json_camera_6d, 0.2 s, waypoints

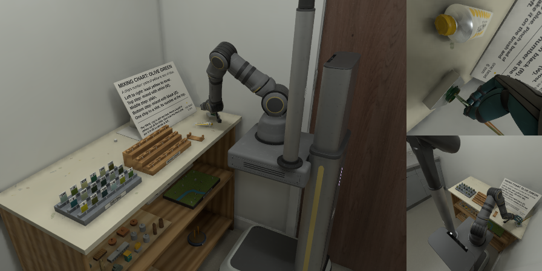R 45 -153 1751, 45 -13 89, -90 -4 44, 4, tips 12 30 105, 17 46 106, 3 48 104. Base. Camera 1535, -3 -89 -46
{"arm": {"position": [0.045, -0.153, 1.751], "rotation": [0.023, 0.991, 0.129, -0.895, -0.037, 0.444], "gripper": 0.004, "thumb": [0.012, 0.030, 0.105], "index": [0.017, 0.046, 0.106], "middle": [0.003, 0.048, 0.104]}, "base": [0.000, 0.000, 0.000]}

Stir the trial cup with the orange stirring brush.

{"arm": {"position": [0.051, -0.155, 1.755], "rotation": [0.022, 0.991, 0.129, -0.895, -0.038, 0.445], "gripper": 0.000, "thumb": [0.013, 0.039, 0.103], "index": [0.017, 0.039, 0.103], "middle": [0.003, 0.046, 0.103]}, "base": [0.000, 0.000, 0.000]}
